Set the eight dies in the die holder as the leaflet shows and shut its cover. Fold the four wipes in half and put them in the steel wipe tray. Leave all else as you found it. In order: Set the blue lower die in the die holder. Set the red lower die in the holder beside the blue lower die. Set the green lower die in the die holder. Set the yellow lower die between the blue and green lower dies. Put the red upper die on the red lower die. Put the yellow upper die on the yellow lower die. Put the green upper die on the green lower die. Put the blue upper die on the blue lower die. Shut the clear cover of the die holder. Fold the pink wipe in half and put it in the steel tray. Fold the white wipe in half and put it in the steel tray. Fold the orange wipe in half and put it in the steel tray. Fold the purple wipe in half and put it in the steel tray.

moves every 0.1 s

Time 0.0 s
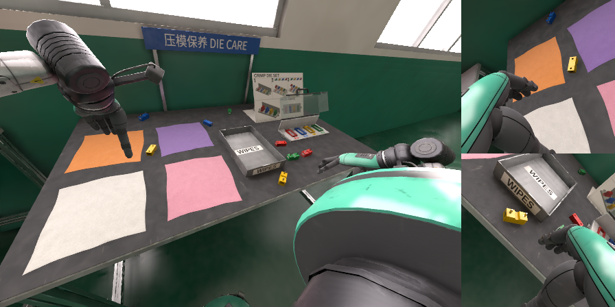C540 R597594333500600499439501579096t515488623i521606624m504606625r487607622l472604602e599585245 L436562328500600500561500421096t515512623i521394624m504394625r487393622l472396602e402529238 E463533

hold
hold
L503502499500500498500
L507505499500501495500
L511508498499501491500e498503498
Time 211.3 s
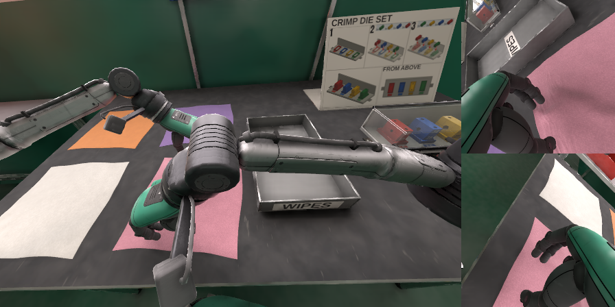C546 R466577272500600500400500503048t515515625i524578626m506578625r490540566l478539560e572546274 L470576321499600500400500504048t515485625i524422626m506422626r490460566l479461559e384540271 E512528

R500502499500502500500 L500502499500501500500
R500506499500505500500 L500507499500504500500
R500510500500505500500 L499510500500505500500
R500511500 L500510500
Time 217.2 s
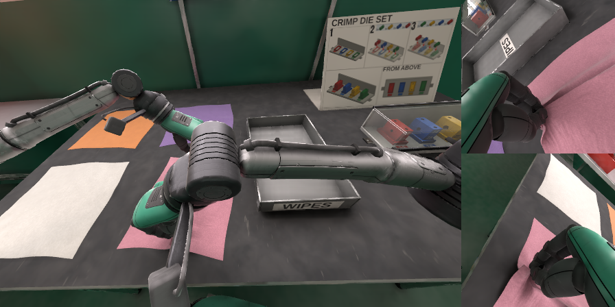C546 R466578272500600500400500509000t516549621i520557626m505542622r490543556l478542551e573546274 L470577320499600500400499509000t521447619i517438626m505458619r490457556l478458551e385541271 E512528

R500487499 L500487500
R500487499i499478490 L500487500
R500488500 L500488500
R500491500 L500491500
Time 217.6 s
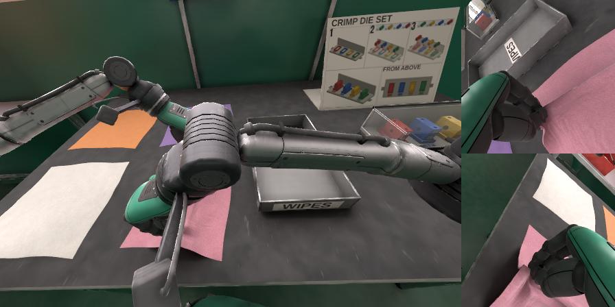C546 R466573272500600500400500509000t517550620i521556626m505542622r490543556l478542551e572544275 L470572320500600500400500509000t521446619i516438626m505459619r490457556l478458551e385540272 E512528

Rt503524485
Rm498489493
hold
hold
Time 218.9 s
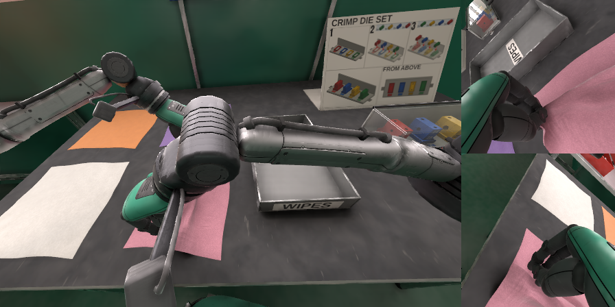C546 R466572272500600500400500509000t516553619i523556625m505540618r490543557l478541551e572543275 L470571321499600500400499509000t521446619i516438626m505459619r490457556l478458551e385539272 E512528

R497503500500501499500t499467505i502518501m500529506l500499506
R497504500500502499500t497466505i501517501m500532507l500499505
R498505499500503499500i501512500r500500502l500500503
R498505499t500492500m501508501r500500502e499498501
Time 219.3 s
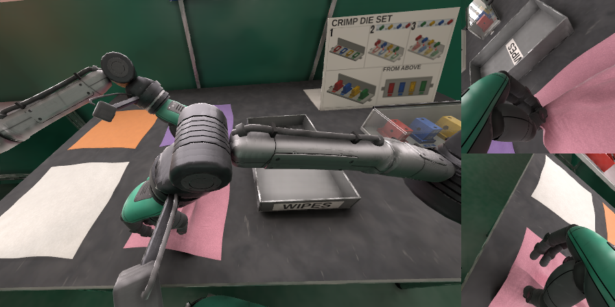C546 R465574272502600499401502511037t514521623i524573626m505572625r490541563l478540557e570543275 L470571320499600500400500509000t521446619i516438626m505459619r490457556l478458551e385539272 E512528

R498506500r500500502l501500502
R499507500t501500501i499500500r500500502
R499508500
R500508499r500499501l500500501
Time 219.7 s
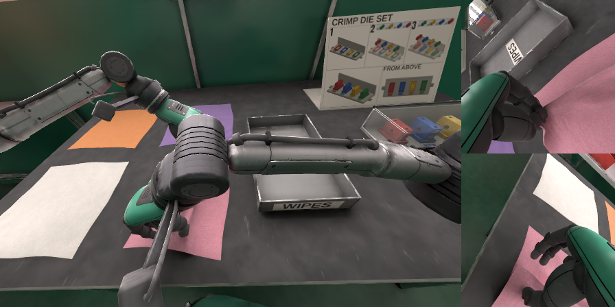C546 R464577272502600499401502512040t515519624i524575626m506574625r490541565l479540559e570544275 L470570320499600500400499509000t521446619i516438626m505459619r490457556l478458551e385539272 E512528

R500508499t500501500i500499499r500499501l500499501
R500509500t500501500
R500509500
R500508500
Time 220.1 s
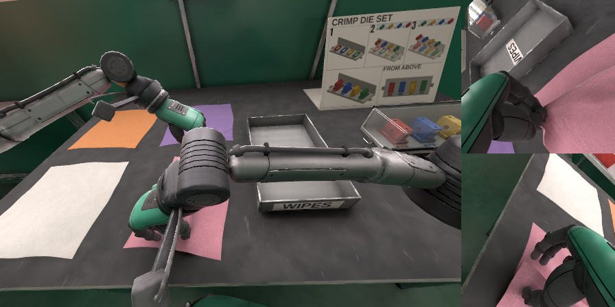C546 R464580272502600499401502512039t515520624i524574625m506574625r490540566l478539560e570546275 L470570320499600500400500509000t521446619i516438626m505459619r490457556l478458551e385539272 E512528

R500506500
R500505500
R500503500
R501502500
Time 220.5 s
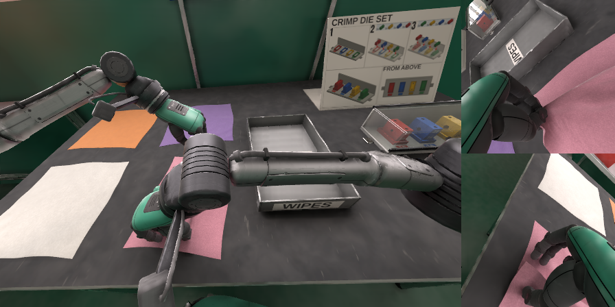C546 R464582272501600500401501512038t515520624i524573625m506574625r490540566l478539560e571547275 L470570320499600500400499509000t521446619i516438626m505459619r490457556l478458551e385539272 E512528

hold
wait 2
Rt500505500i500494500m500494500
Rt500511500i500489500m500489500
Rt500511500i500488500m500489500
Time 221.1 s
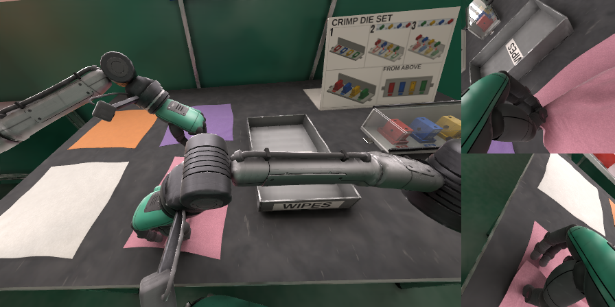C546 R464582272501600500401501512032t515524624i524572626m506569625r490540566l478539560e571547274 L470570320499600500400500509000t521446619i516438626m505459619r490457556l478458551e385539272 E512528

Rt501508499i499494499m500497499
Rt502522493i497484496m500490496r500500497l501501498
Rt504533485i496478493m499484493
Rt504531485i497478493m499484493r500500497l501501497
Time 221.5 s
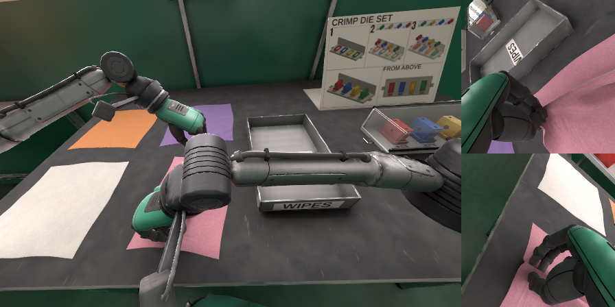C546 R464582272501600499401501512000t516545619i522559624m506557622r490540564l479540558e571547274 L470570320499600500400500509000t521446619i516438626m505459619r490457556l478458551e385539272 E512528

Rt503520490m500489495r500500497l501500497
Rt502515493i499488496m500493497r500500497
Rt501510496i499490498m500495499r500500497l500500498
Rt500505498i499493498m500496499r500500497l500500498
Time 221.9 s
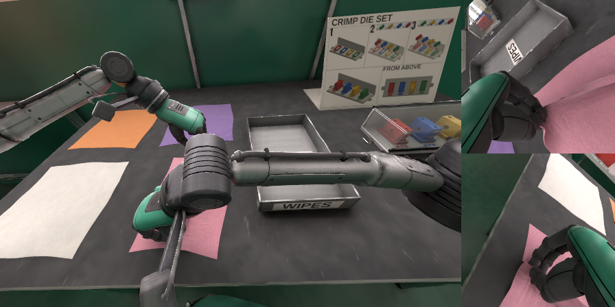C546 R464582272501600500401501512000t517546619i523559624m505555622r490540561l479540555e571547275 L470570320499600500400499509000t521446619i516438626m505459619r490457556l478458551e385539272 E512528

Rt500502500i500494499m501498500l500500498
Rt499499501i500496499m501499500r500501497l500501498
Rt499497502i500497500m500500501l500501498
Rt498495502i500498500m500501501
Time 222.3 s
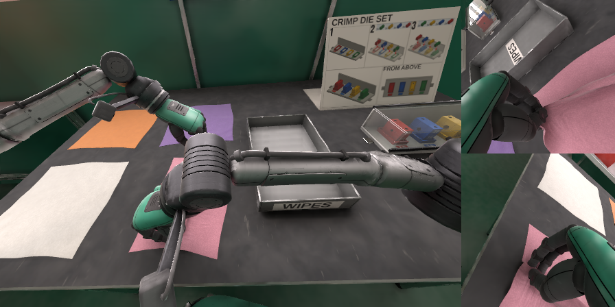C546 R464582272501600500401501512000t517544621i524558625m506555623r490541558l479541552e571547275 L470570320499600500400499509000t521446619i516438626m505459619r490457556l478458551e385539272 E512528

Rt499495502i500499500r499502500l500501500
Rt499495502m500502501r500501502l500500502
Rr500500503l500499503
Rt500497501i500501500r500499504l501499503
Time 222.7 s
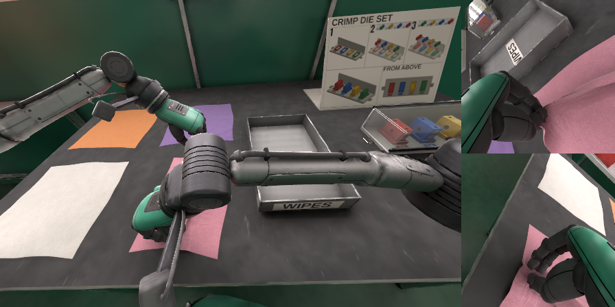C546 R464582272501600500401501512003t515539623i524558625m506557624r490542559l478541554e571547275 L470570320499600500400500509000t521446619i516438626m505459619r490457556l478458551e385539272 E512528

Rr500499503l501499503
Rt500498501r500499503
Rl500500502
R500502499500501500500t500499500i500499500r500500502
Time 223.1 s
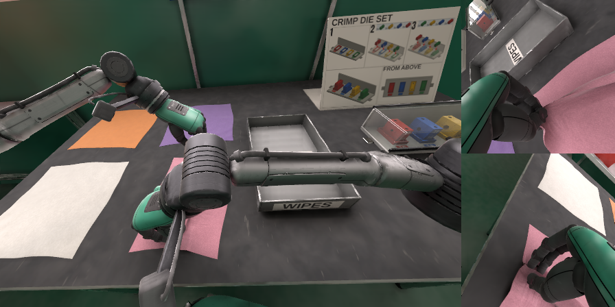C546 R464582272501600500401501512004t515539623i524558625m506557625r490540563l479540557e571547275 L470570320499600500400499509000t521446619i516438626m505459619r490457556l478458551e385539272 E512528

R501502499500501502500t501506498i499496499m500497499r500501500
R501502499501500503500t501513495i499493498m500493497r500501498l500500498
Rt502517493i498491497m499492496r500500497
R500502500500500501500r500500497
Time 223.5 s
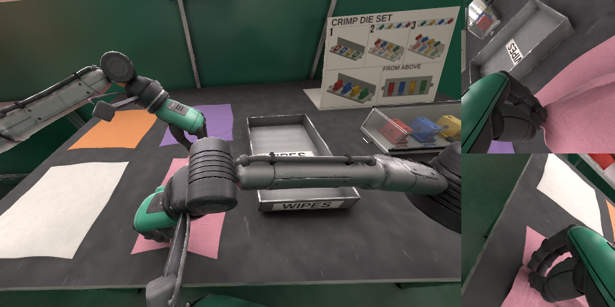C546 R464582272499600501401498512000t515541622i523555624m506554623r490541561l478540556e572548274 L470570320499600500400499509000t521446619i516438626m505459619r490457556l478458551e385539272 E512528

Rr500500497l501501498
Rl501501498
Rm500495498r500501497l501501498
Rl500500498
Rr499501498l500500498
Rt502515494m500494498r499501498l500501498
hold
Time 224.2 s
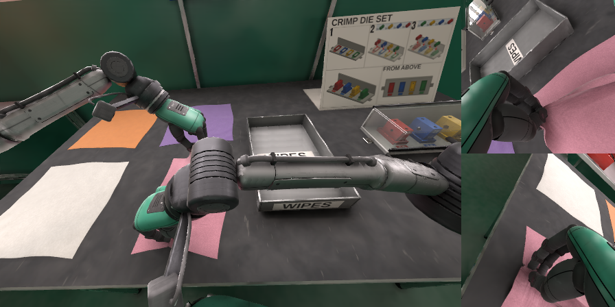C546 R464582272498600500401498513000t515542622i522555624m505553623r490542556l478541551e572548274 L470570320499600500400499509000t521446619i516438626m505459619r490457556l478458551e385539272 E512528

Rr500501499l500501499
Ri499492498m500494497
Rt502516494
hold
R500501500i499492497
R500499500t502517493m500493497
R500498500
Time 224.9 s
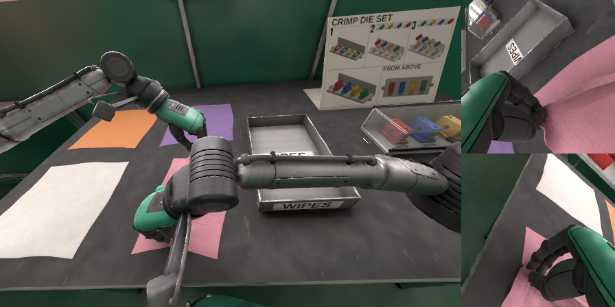C546 R464582272498600500401498513000t515542623i523554625m506553624r490543556l478542551e572548274 L470570320499600500400499509000t521446619i516438626m505459619r490457556l478458551e385539272 E512528

R500496500
R500493499
R500491499
R500490499
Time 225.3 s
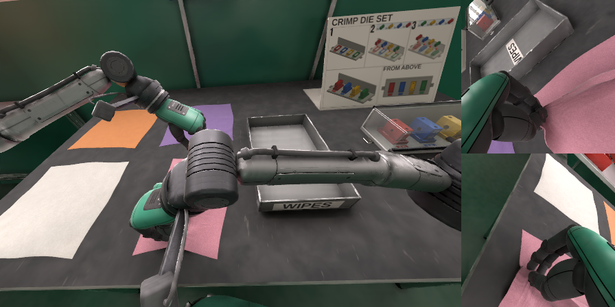C546 R464579272498600500401498513000t515542623i523554625m506553624r490543556l478542551e572547274 L470570320499600500400499509000t521446619i516438626m505459619r490457556l478458551e385539272 E512528

R500489500t502517493
R500488500
R500487500
R500487499
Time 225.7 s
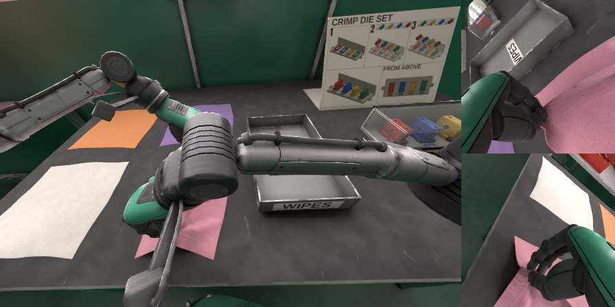C546 R464574272498600500401498513000t515542623i523554625m506553624r490543556l478542551e572545275 L470570320499600500400499509000t521446619i516438626m505459619r490457556l478458551e385539272 E512528

R500488499
R500493500
R500497500
hold
hold
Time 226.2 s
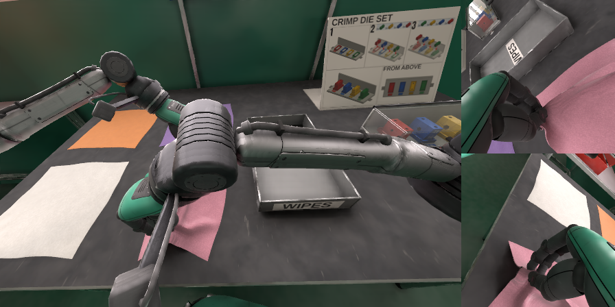C546 R464571272498600500401498513000t515542623i523554625m506553624r490543556l478542551e571543275 L470570320499600500400499509000t521446619i516438626m505459619r490457556l478458551e385539272 E512528

R500493500500499500500 L500494500
R501487500e500490501 L500488500
R503481500500498499500 L501482500
R504478499500498499500 L501478499500499500500
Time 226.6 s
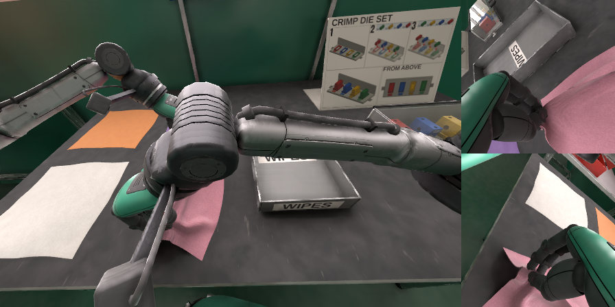C546 R465567272499600500401499511000t515542623i523554625m506553624r490543556l478542551e571540275 L470566321500600500400500509000t521446619i516438626m505459619r490457556l478458551e386539273 E512528

R504476499500498500500 L501476500
R504476500500498499500 L501477501e503491504
R506477502500497499500 L502478502
R508478504500497499500 L502479503500499500500
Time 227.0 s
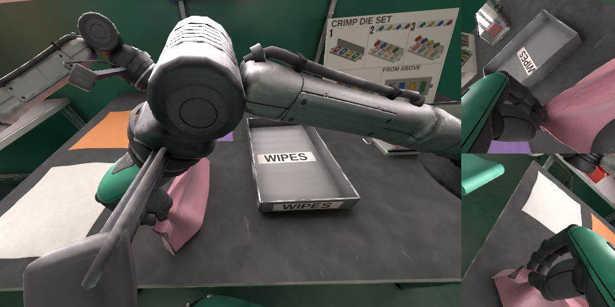C546 R467557272500600500400500508000t515542623i523554625m506553624r490543556l478542551e571536276 L470557321500600500400500508000t521446619i516438626m505459619r490457556l478458551e387536275 E512528

R511480506499497500500 L504481505500498500500
R513482508500497500500 L507482508500496500500
R515486511500497500500 L509485511500496500500
R516489513500497500500 L511487513500497500500
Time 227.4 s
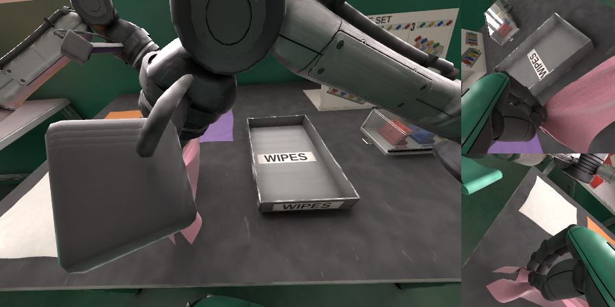C546 R472550276500600500400500503000t515542623i523554625m506553624r490543556l478542551e574534275 L473550324500600500400500503000t521446619i516438626m505459619r490457556l478458551e391534279 E512528

R517493514500497500500 L512491514500497500500
R518495515 L513494515
R518497516500498500500 L514497516500498500500
R518498516 L514498516
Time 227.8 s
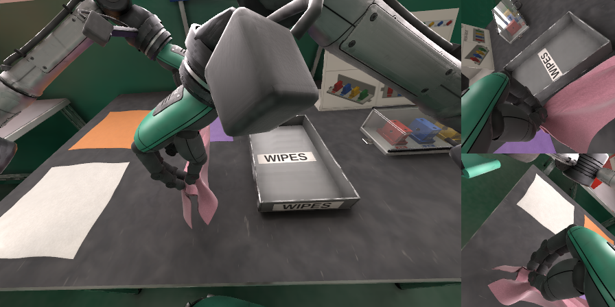C546 R479548282499600500400499500000t515542623i523554625m506553624r490543556l478542551e578536273 L478547331500600499400500500000t521446619i516438626m505459619r490457556l478458551e398533285 E512528

R515499514500499499500 L512499514501499500500
R510500509 L509499510501499500500
R505499504 L504499505
L501499501
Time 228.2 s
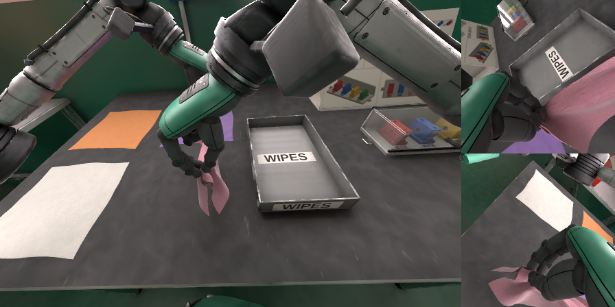C546 R484548287500600500400500499000t515542623i523554625m506553624r490543556l478542551e581537272 L482547335499600500400499498000t521446619i516438626m505459618r490457556l478458551e402533288 E512528

hold
hold
hold
R500500500
